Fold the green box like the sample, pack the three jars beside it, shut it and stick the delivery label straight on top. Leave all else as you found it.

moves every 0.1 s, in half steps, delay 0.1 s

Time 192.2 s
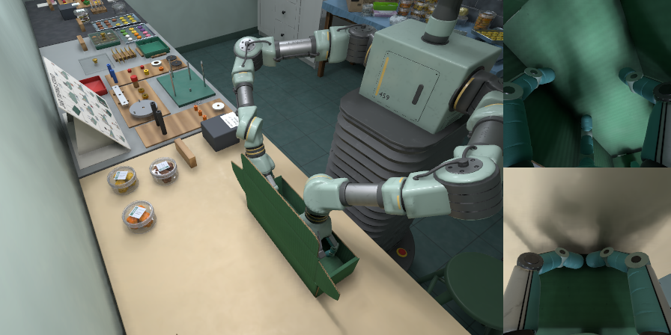C546 R510700410523590462597478506022t500486634i510502635m471517634e497618496 L538699363501600500414501449092t500554646i547472646m454473646e593605336

Rt500505499
Rt500505499
hold
Rt500506499m501499500
hold
Rt500506498
Rt500507498m501499500
hold
Rt500507498
Rt500508494i489496492m510493496
Rt500514488i481491483m520487489
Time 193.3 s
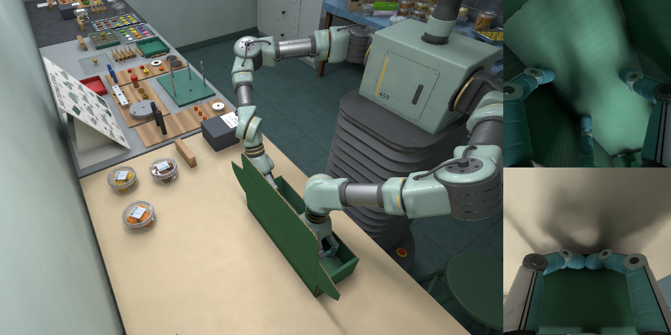C546 R509699410522590462597478506019t500490635i507502634m470518635e497618497 L538699363501600500414501449092t500554646i547473646m455473646e594605336

Rt500519483i476488475m526484483
Rm522487485
Rt500519486i476489477m519489484
Rm517490485
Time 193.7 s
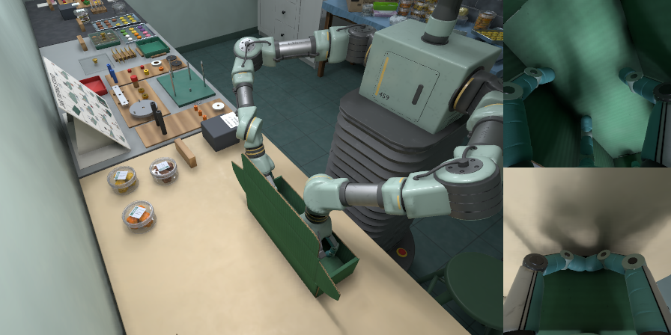C546 R509700410523590462597478506008t500492632i505501632m480512632e497618496 L538699363501600500414501449093t500554646i547473646m453472646e594605336

Ri476488477
hold
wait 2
R509500491497498498500
R509506491495498497500
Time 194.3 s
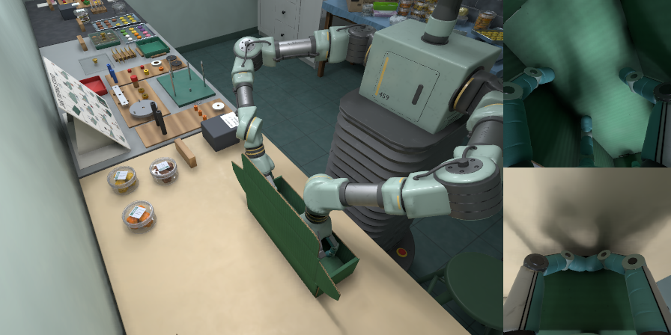C546 R509700410522590463597478506008t500492632i505501632m480512632e497618496 L538699363501600500414501449093t500554646i547473646m453472646e594605336

R509510491492498497500
R509516491491500496500t500518486
R509520491492500494500
R507526493492500494500
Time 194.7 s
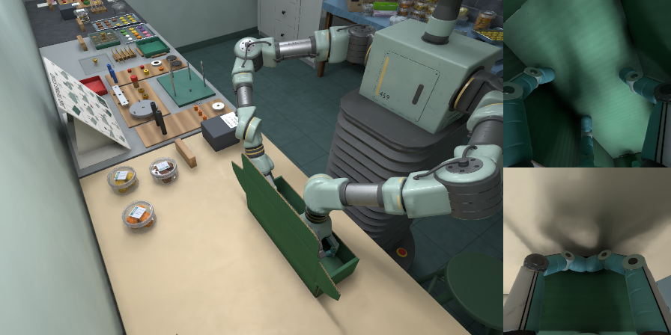C546 R509701410523588459597477506008t500493632i505501632m480512631e497620498 L538699363501600500414501449095t500556646i548473646m453472646e593605336

R508528496492498494500
R508532499m517489487
R508532499495498494500
hold
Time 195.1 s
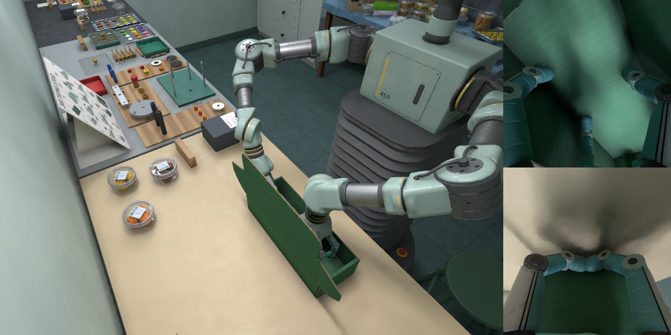C546 R509701409524587457597477507009t500493632i505501632m480514630e497621499 L539699363501600500414501449097t500557646i549473646m452472646e593606337

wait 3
R510536500
R510540500496500492500
R510546500
R510550500494500491500
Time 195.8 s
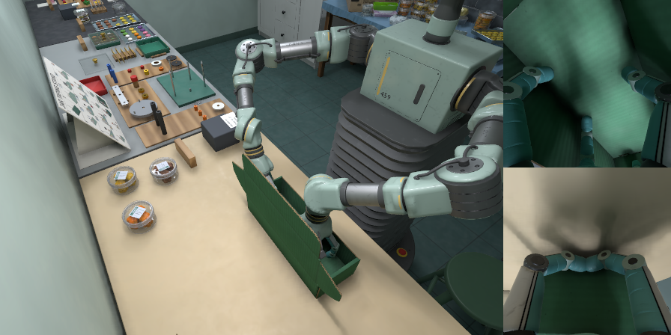C546 R509701409524587457597477507009t500493631i505502632m479514630e497622498 L539699363501600500414501449097t500558646i549473646m452472646e593606337

hold
R510550500
hold
hold
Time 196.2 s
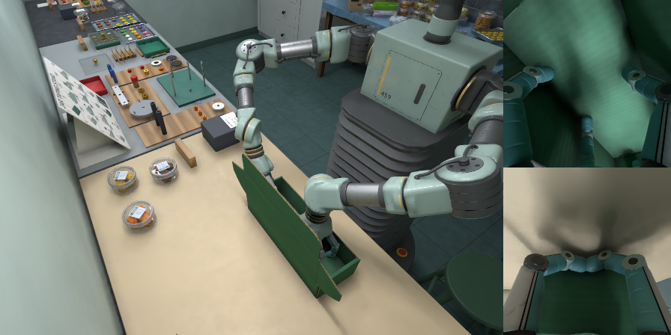C546 R509701409523587456597477507009t500493631i505502631m479514629e497622499 L539699363501600500414501449097t500558646i549473646m452473646e593606337

hold
hold
hold
R510550500500498493500
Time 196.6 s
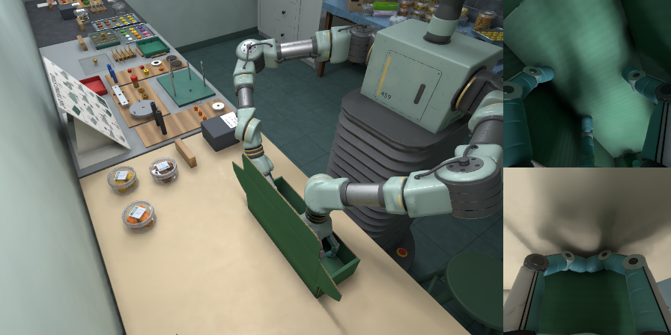C546 R509701409523587456597477507009t500493631i505502631m479514629e497622499 L539699363501600500414501449097t500558646i549473646m452473646e593606337

R509550501503498495500
R509552501507498497500
R509550501507498497500
R509548501
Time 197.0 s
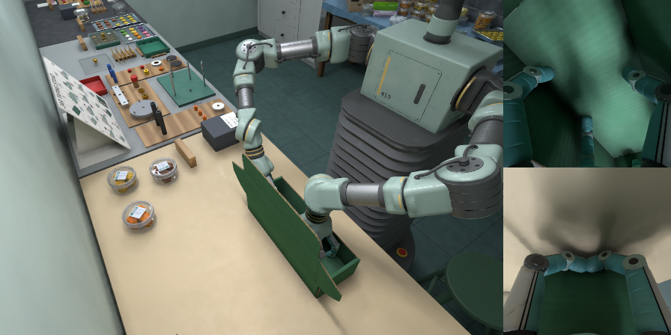C546 R509702409523588458597478507009t500494631i505502631m479514629e497622497 L539699363501600500414501449097t500558646i549473646m452473646e593606337

hold
hold
hold
R509534501502500497500 L504510501
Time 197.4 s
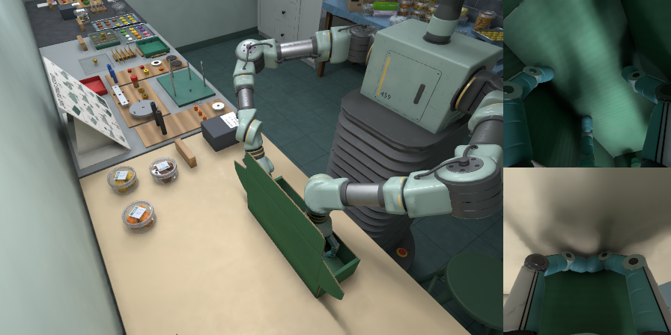C546 R509702409522589459597479507008t500494631i505502631m480514629e497621497 L539699363501600500414501449097t500558646i549473646m452473646e593606337

R506522502501500498500 L504494501502500501500
R506510502 L504462501
R503500502498500499500 L504428501
L503396500t500501500i502498500m498499500
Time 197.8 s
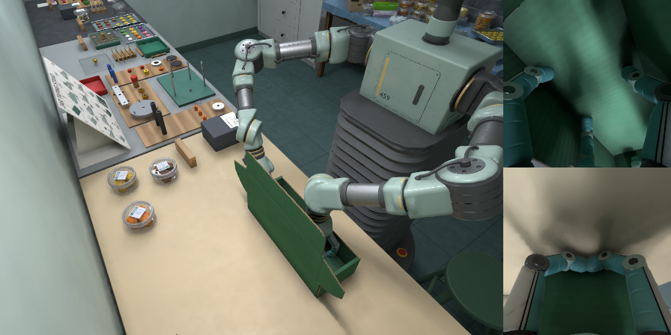C546 R509702409522589460598479507008t500494632i505502632m480514629e497621497 L539697363501600501414502449098t500558646i549472647m451472646e594605336

R506498502i476486477 L506386499t500501500i501499500m499499500
Rm515489489 L513388495499498502500
R503500500498498499500 L529400486498496503500
R492500494498492499500t500516487i477487478m512491492 L555418468496490509500
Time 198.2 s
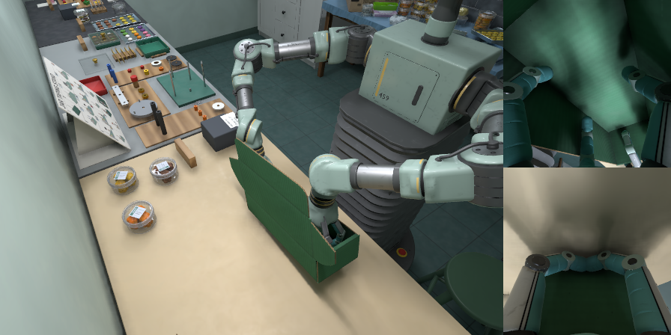C546 R509702410522589460597479507005t500494633i505502633m483512627e497620498 L540678362500600500414500448100t500558646i550471647m450471646e599591334

R480498486498486499500t500513490i481490484m507494497 L580436449497486515500
R471498479499482502500t500515488i479489481m509493495 L599450433496482519500
R460504487502482501500t500515487i478486479m514489491 L613454420497480522500i508499498
R462508498502488501500t500516486i479483477m525482482 L619454418497482522500i515496497
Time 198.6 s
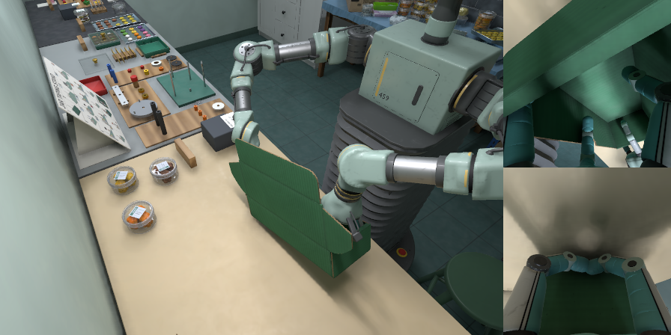C546 R508700405526588460596479515016t500496632i501505632m469522635e497621495 L550670355491600498419492442090t500558646i535474648m450472646e611586329

R503498502500500500500i480483477m535474476 L500498503500500500500i522493497m500498500
R502496501500500500500t500514488i485483480m544468472 L502498501500500500500i529494496
R497500508i497488494 L495496507503504500500i533494495
R490500503t500510491i502492502m532476477 L517488490i532495493
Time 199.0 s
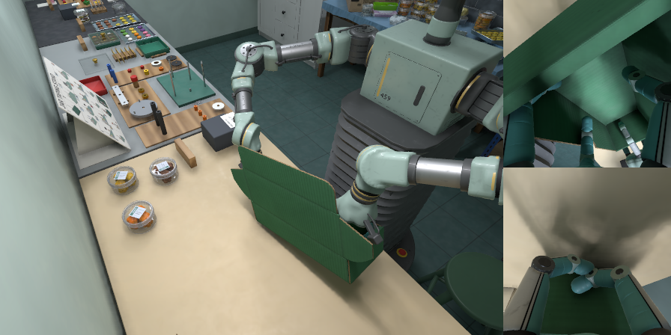C546 R509698401527588461596479520021t500501629i482498616m471522633e497620489 L553669353487599494423486437092t500558646i536472648m450471647e620585325

Rm527479481 Li531492492
Rt500509491m526480483 Li532492492m499499500
Rt500506493i506494503m522482487 Li532493491
Rt500502497i510497506m517485491 Li531494491
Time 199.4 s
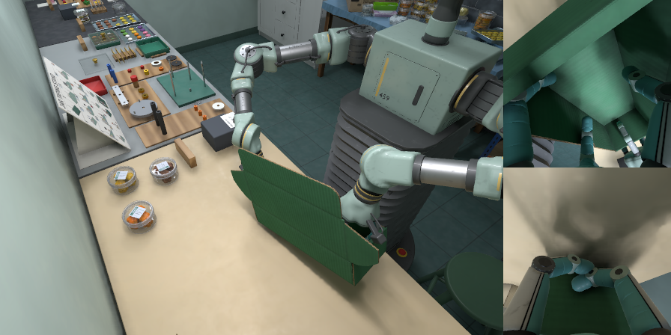C546 R511697400528588461595479521022t500501630i482499618m470523634e497620489 L554669352485599494424485437097t500558646i544470647m450471647e621585325

Rt500498500i514499510m512487495 Li530495490
Rt500496502i517502512m510489496 L513494492501504498500i526496491
Ri515502511
Rt500500499m517485494 Li519497493
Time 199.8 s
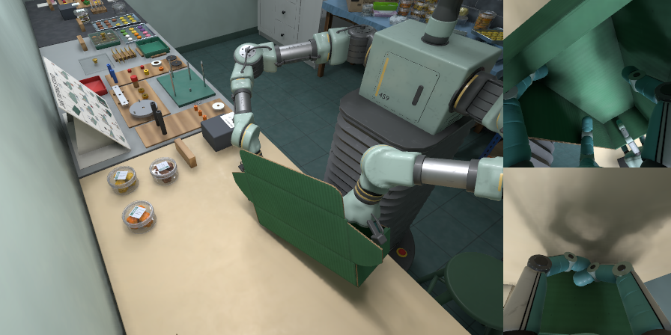C546 R510698400528588461595479521028t500495633i489498623m459529637e497620489 L554669352485599494424485437105t500558646i557469645m450471647e622585325

R487506515500502500500i508501508 Li516497494
Rt500503497 Li514497494m499499500
Li512497495
Li511497495
Li510497496
Li510498497
Li509498497
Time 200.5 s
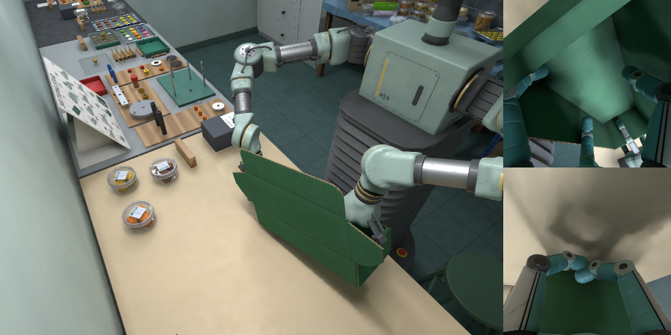C546 R510698400527588461596480521029t500494634i490498624m458529637e497620489 L555669352485599494424485437104t500558646i555470645m449471647e622585324

Li509498497
Li509498497
Li509498497
Li510498498
Li510498498
hold
hold
Lm501498500
Li511498497
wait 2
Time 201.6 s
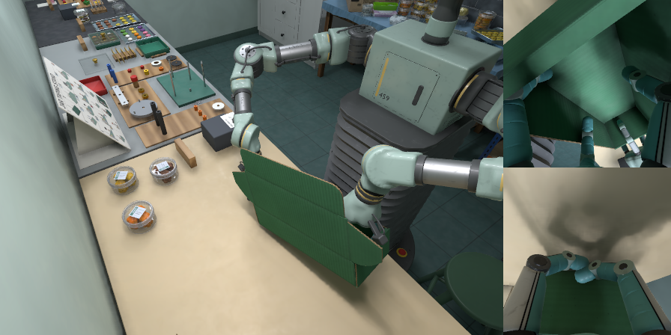C546 R509698401527588461596479521028t500494634i490498624m458528637e497620489 L555668352485599494424485437100t500558646i549472647m449471647e622585324

Li510498496
hold
hold
Li512497497
Li513496497
Li514496497
hold
hold
Lm501498499
Li513497496
hold
hold
Li514497496m500497500
hold
hold
hold
Li515497496
Lm499498500
Lm499498501
Li515497496
hold
hold
hold
hold
hold
hold
Lm500499499
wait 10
Li514498496
hold
Lm499499500
hold
hold
Lm499498500
hold
hold
Lm499498500
hold
hold
hold
hold
hold
hold
Li513497496
hold
hold
hold
hold
hold
hold
hold
hold
Li514497496
Lm500499499
hold
hold
R483504520503504502500 L505506496504504501500
R477504525507504505500 L500518497509506504500
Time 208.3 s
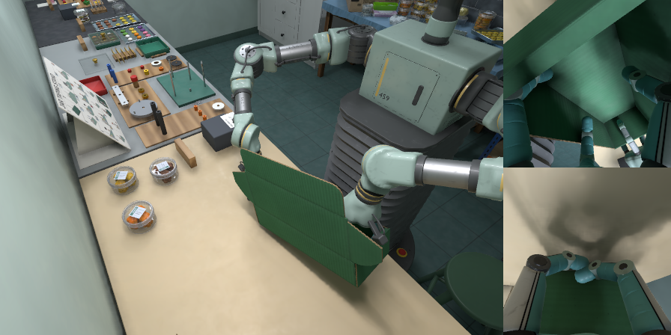C546 R509698401527588461596479521028t500494634i490498624m458528637e497620489 L555669352485599494424485437100t500558646i550471647m450472646e622585324

R470504532511504508500 L493532500513506506500
R466504535513506509500 L488542499516506509500m498498500
R463504538516506512500 L486550500516508512500e508552486
R463504538518508513500 L484556501518508513500
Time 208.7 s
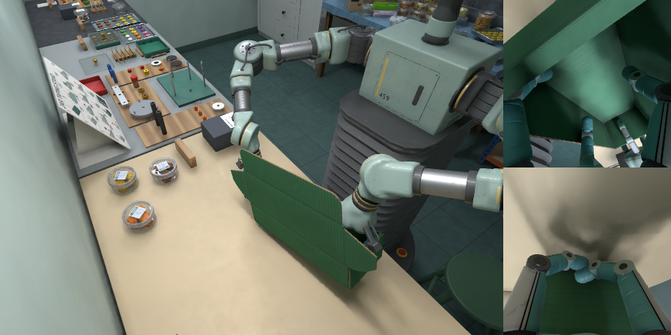C546 R506699404522592467597483518028t500494634i490498624m458528637e497617489 L552675353480598502423486437100t500558646i550471647m450471646e623592322

R463502538518506513500 L483558503520508514500m499498500
R463502538518506513500 L482560505520508514500
R466500535518506513500 L483558503518508513500
R467500533516506512500 L484554501516506512500
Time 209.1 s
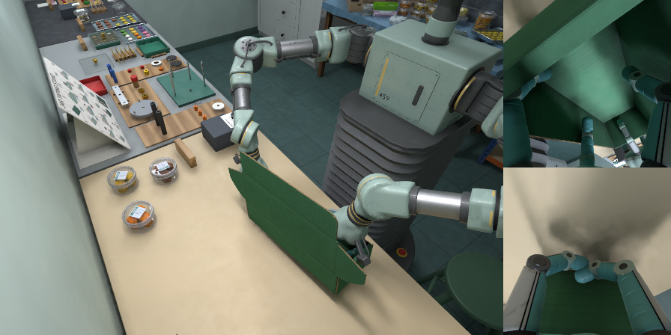C546 R502699408516595475598488515027t500494634i490498624m459527637e497614488 L548683354474596511423486438101t500558646i551471646m450471646e623599321

R472500529515506510500 L487546501515506510500
R474500526511506508500 L490538500511506508500
R479500522510506507500 L496528499508506506500m499498500
L500520497507504505500i511498497
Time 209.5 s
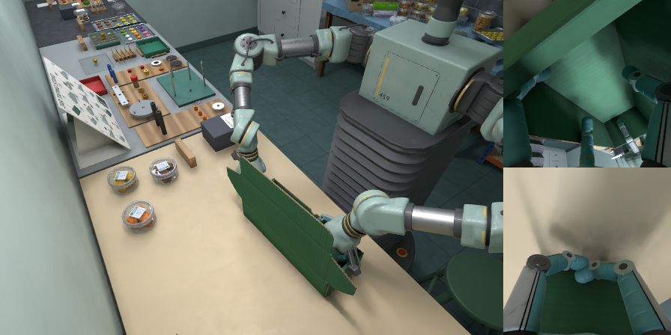C546 R499700411510598482599492512027t500494634i490498624m459527637e497611486 L544690356469593519423486438102t500558646i552470646m450471646e623608320

hold
R488498514 L506506495i510499497
Lm499498500
L508506496500504500500
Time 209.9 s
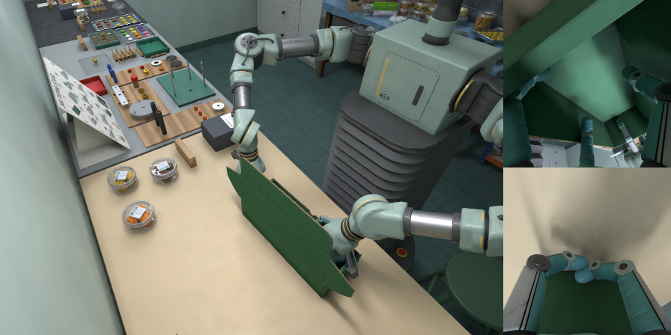C546 R498700412508598484599493512027t500494634i490498624m459527637e497610485 L543692356467592521423487438102t500558646i552470646m449470647e623610320

Li509499497m500499500
Li509499498
L509504494i508499498
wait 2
Lm501499500
Li507500498
Li507500499
Lm502500500
Li507500499
hold
Li506500498
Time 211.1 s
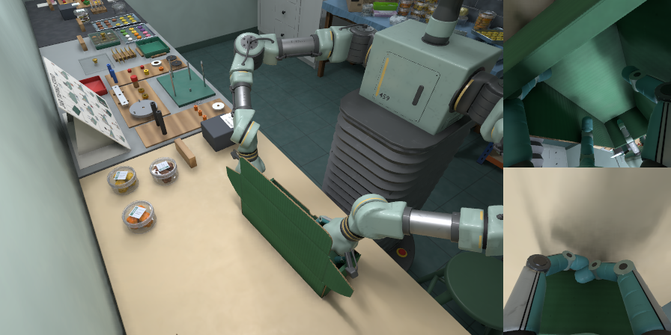C546 R498700412508598484599493512027t500494634i490498624m459527637e497610485 L543692356468593520422487438100t500558646i550471647m450471647e623610320

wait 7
R494498505t500503497i508502507 L499504504t500497500i501501499m503501500
R500496500t500494502i517507513m513489498 L491502513t500488500i491506500m510506500
R503494495t500474511i531515519m502496506 L485500521i489506500m510506500
R507490490t500457513i549525522m489504509 L483496525t500491500i491505499m510505499
R509480491t500459509i545524514m487506508 L483484525i496502500m504502500
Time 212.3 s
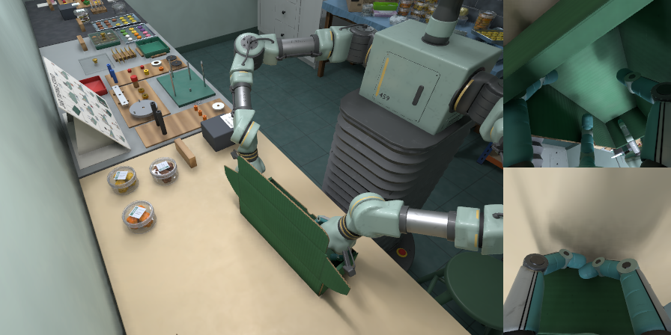C546 R498700412508598484599493511034t500478641i509506638m464522640e497610484 L542692358468593521422487439079t500548647i541476646m458476647e621610321

R509470491499500502500t500473502i534519505m489506505 L485470521t500496499i497501499m503502499
R507462497t500485499i521511500m495503502 L488462516t500495500i493504500m506504500
R506460499t500495499i510505499 L491460513t500498499i499501499m501501499
R503468500t500498499i503502499 L493470510
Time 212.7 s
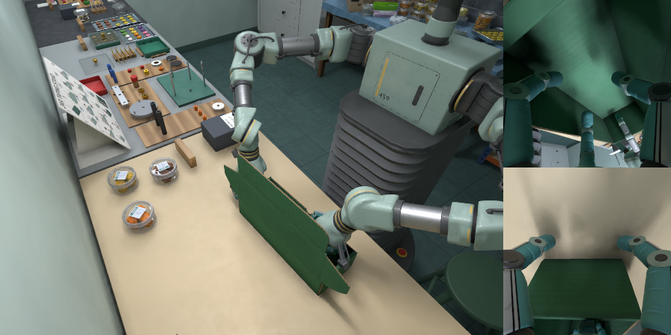C546 R499696410508598484599494511096t500444647i547528647m450529647e497608484 L539689360468592521422487439070t500543646i537479646m463479646e619609322

hold
hold
hold
R502496501 L502496501
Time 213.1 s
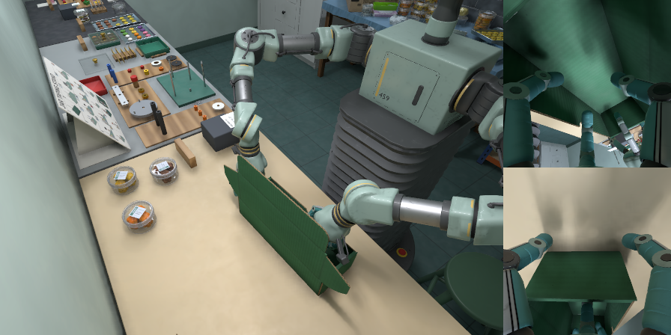C546 R499693410508598484599494511100t500442646i550529646m450529647e497606484 L538685362468592521422487439070t500543645i537479645m463479645e618607322

Le493496503
hold
hold
hold
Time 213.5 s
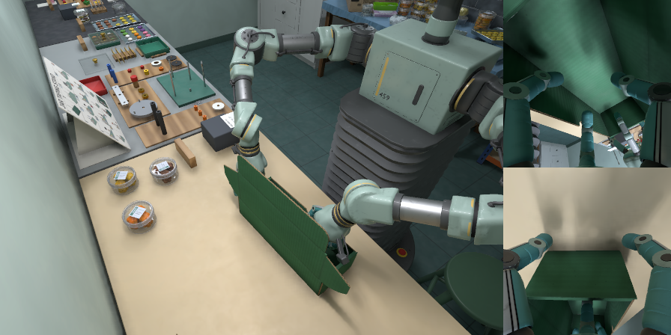C546 R499692410508598483599494511100t500442646i550529646m450529647e497605484 L538685361468592521422487439070t500543645i537479645m463479645e618606322

hold
hold
R504496505
hold
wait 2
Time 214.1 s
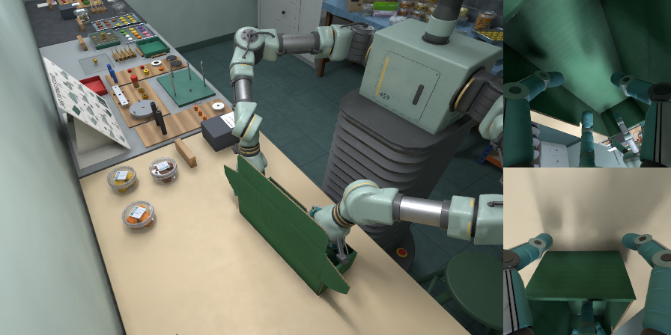C546 R499692410508598484599494511100t500442646i550529646m450529647e497605485 L538685361468592521422487439070t500543645i537479645m463479645e618606322

hold
R505464506t500496500i503501500m497502499 L505462503
R510430510i504502500m496502499 L511430505
R510400514t500496500m496502500 L532408500492496497500
R507396522500496503500m498501500 L556410493486492492500
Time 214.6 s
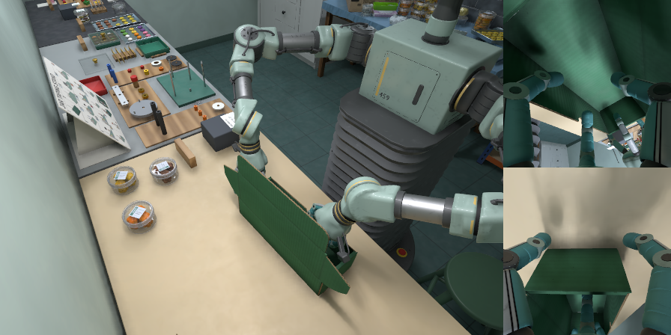C546 R500688411508598483599494511105t500439646i552530646m448530646e497603486 L539681362468592521422487439070t500543645i537479645m463479645e619604322

R488410538501488508500 L583424480476488485500
R465430556501480516500 L600436473469484481500
R444450573501474523500e509456563 L612444466466482479500e546416508
R430462582500470527500 L611448468465482480500
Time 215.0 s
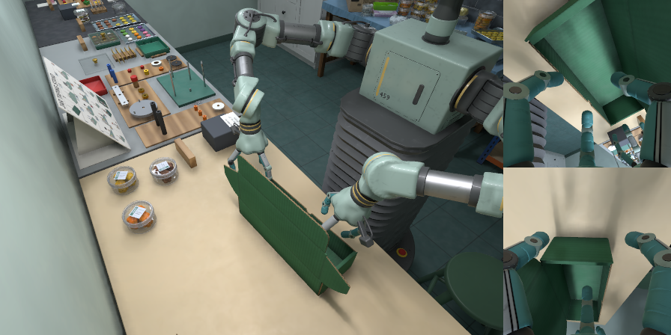C546 R497673417503599484599499517109t500438646i554531646m446531646e499592495 L552668358474596507425484436070t500543645i537479645m463479645e628589322

R420470583502468528500 L583462476474486484500
R411474577504468525500 L549478486
R399480563507470522500
R388486551507474517500
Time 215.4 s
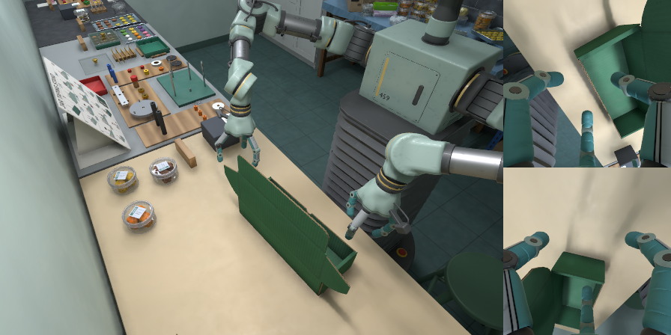C546 R484668430492598484593513534109t500438646i554531646m446531646e500588506 L564662354481598493428481433070t500543645i537479645m463479645e632582323

R379492540508478513500 L503498500
R374494533507480510500
R372496529507480507500
R378496527507480507500
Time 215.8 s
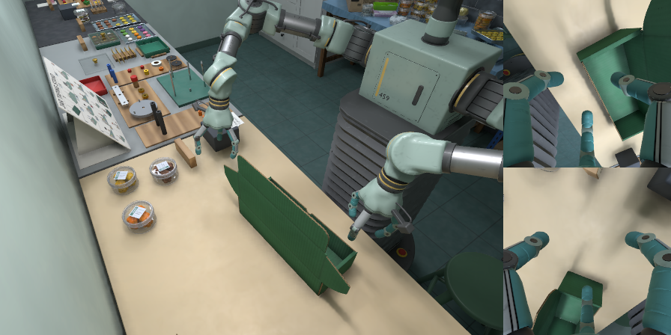C546 R464667436487598487587518546109t500438646i554531646m446531646e500590505 L565662354482598492428481433070t500543645i537479645m463479645e632581323

R411496518
R451496510
hold
hold
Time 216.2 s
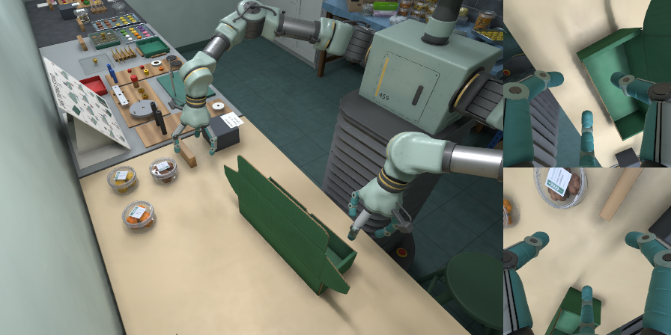C546 R450667439486598489583518553109t500438646i554531646m446531646e499592502 L564662354482598492428481433070t500543645i537479645m463479645e632581323

hold
hold
E493500
E470500
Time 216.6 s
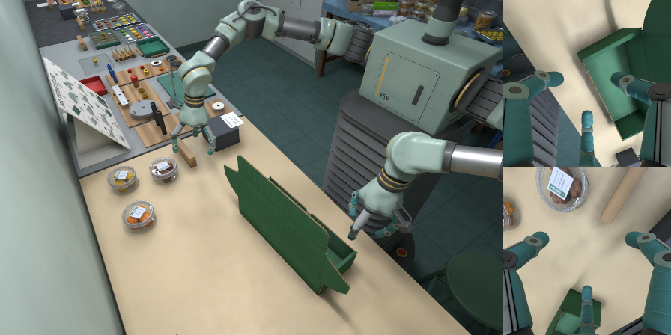C546 R450667439485598489583519553109t500438646i554531646m446531646e499592502 L565662354482598492428481433070t500543645i537479645m463479645e632581323

E437500
L502498501 E403500
E378500
E367500
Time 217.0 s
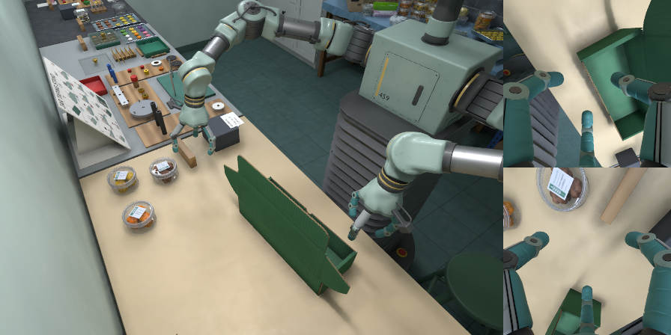C546 R450667439485598489583519553109t500438646i554531646m446531646e499592502 L565662354482598492428481433070t500543645i537479645m463479645e632581323

E371500
E391500
E424500
hold
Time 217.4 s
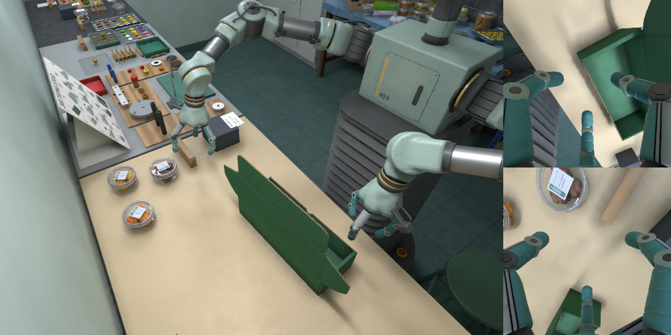C546 R450667439485598489583519553109t500438646i554531646m446531646e499592502 L565662354482598492428481433070t500543645i537479645m463479645e632581323

hold
hold
hold
hold
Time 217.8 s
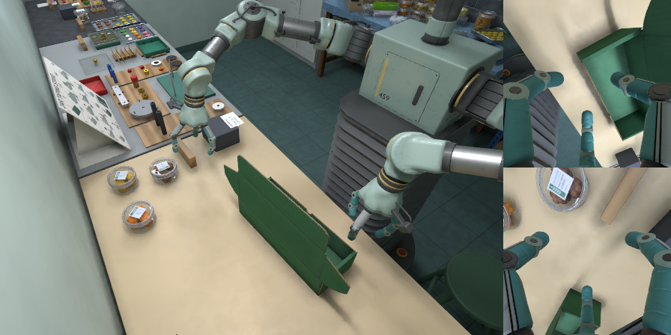C546 R450667439485598489583519553109t500438646i554531646m446531646e499592502 L565662354482598492428481433070t500543645i537479645m463479645e632581323

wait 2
R502498501
B500500501
R501498504 B500499502
R502496508 B499498503
R503496510500502500500 B499498504
R503496512 B499498505
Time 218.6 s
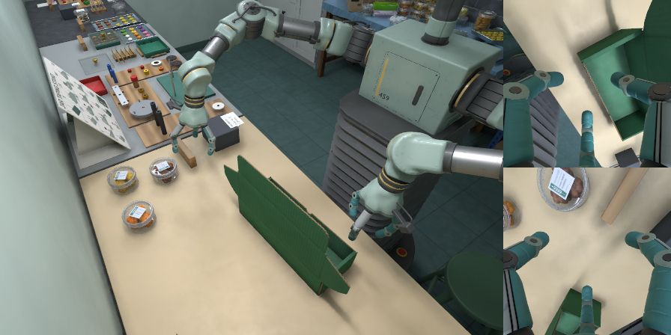C546 R450667439485598489583519553109t500438646i554531646m446531646e498592502 L565662354482598492429481433070t500543645i537479645m463479645e633581324

R501496512500504500500 B499497506
R502498514500504500500 B498497507
R500498516500504500500 B498496508
R503498520500504500500 B498496509
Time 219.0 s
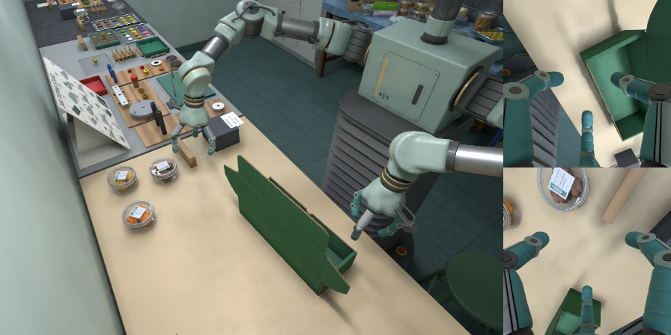C546 R450667438485598489583519553109t500438646i554531646m446531646e498592502 L567662354482598492430481431070t500543645i537479645m463479645e635581325

R501496520500506500500 B498495510
R502498522500506500500 B498495511
R502496524500506500500 B498494512
R502498526500506500500 B498494512
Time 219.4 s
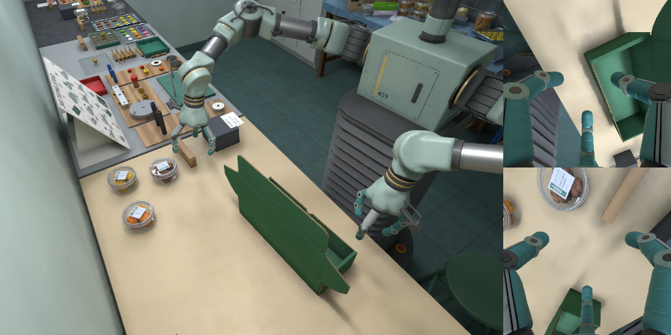C546 R450667438485598488583519553109t500438646i554531646m446531646e496591503 L569662354482598491432481429070t500543645i537479645m463479645e638581327

R502496528500508500500 B497494513
R502498530500508500500 B497493514
R503496532500508502500 B497493516
R502496532500508502500 B497492516
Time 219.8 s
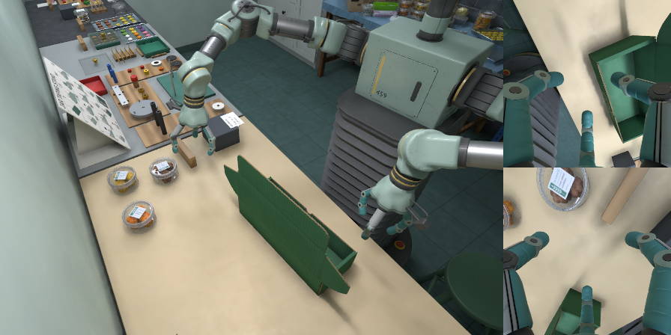C546 R450667438486598489583518553109t500438646i554531646m446531646e494591504 L573662355482598491434481427070t500543645i537479645m463479645e643581330

R500496535500510500500 B496492517
R502498536500510500500 B496492518
R502498538500510500500 B496492518
R503498538500510500500 B496491519
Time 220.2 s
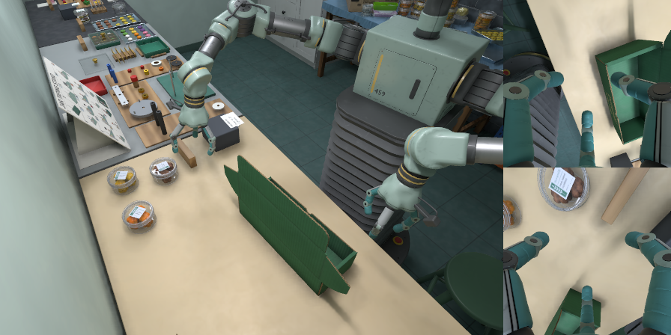C546 R450667438485598488582519553109t500438646i554531646m446531646e490591506 L578662356483598490439481423070t500543645i537479645m463479645e650581336

R501496540500510500500 B496490520
R501496542500512500500e503494524 B496490520
R500496544500512500500 B496490520
R502498544500512500500 B496490521
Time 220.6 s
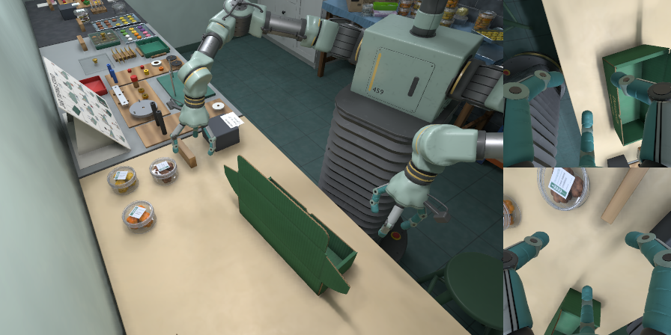C546 R450667438485598488582519554109t500438646i554531646m446531646e488591508 L582662357484598489443481420070t500543645i537479645m463479645e654581341

R503496544500512500500 B496490523
R502498546500512500500 B496489523
R502496546500512500500 B495489523
R501496548500512500500 B495489523
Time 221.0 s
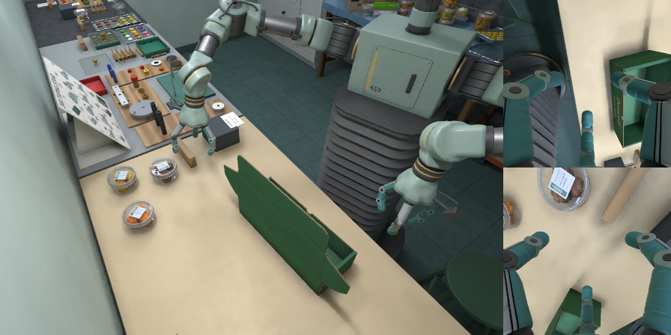C546 R450667438485598488582519553109t500438646i554531646m446531646e484590509 L588662359484598488448481416070t500543645i537479645m463479645e661581347

R500498550500512500500 B495489524
R501496550500514500500 B495488524
R502498550502514500500 B495488525
R501498552502514500500 B495488525
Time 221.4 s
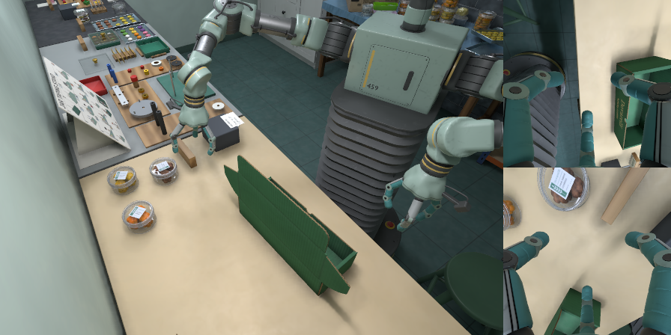C546 R450667439485598488582519554109t500438646i554531646m446531646e480591511 L594662362485598487454481413070t500543645i537479645m463479645e668581355

R502498552500512500500 B495488525
R501496552500514500500 B495488525
R502496553500514500500 B495488525
R501496553500514500500 B495488526
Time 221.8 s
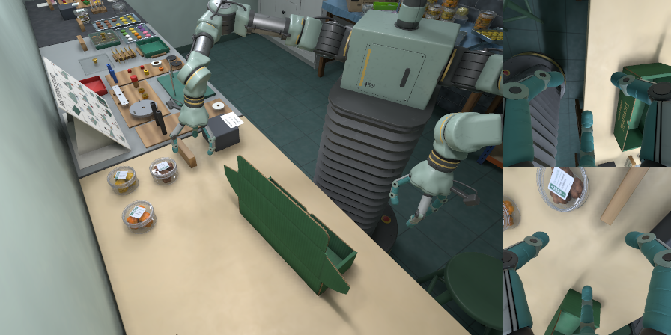C546 R449667439485598488582519554109t500438646i554531646m446531646e474593513 L600662366486598486462481409070t500543645i537479645m463479645e675581366

R502498553500514500500 B495488526
R501496553500514500500 B495488526
R502496553500514500500 B495488525
R501496553500514500500 B495488525
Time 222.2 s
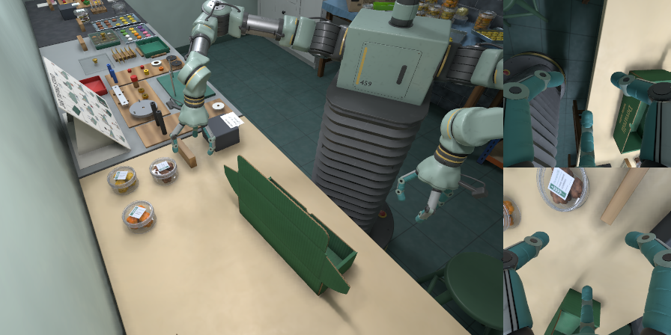C546 R449667439485598488582519553109t500438646i554531646m446531646e469595515 L606662369488598485469481407070t500543645i537479645m463479645e681581376

R502498554502514500500 B495488525
R502498552500514500500 B495488526
R503498552500514500500 B495488526
R502496551500514500500 B495488525
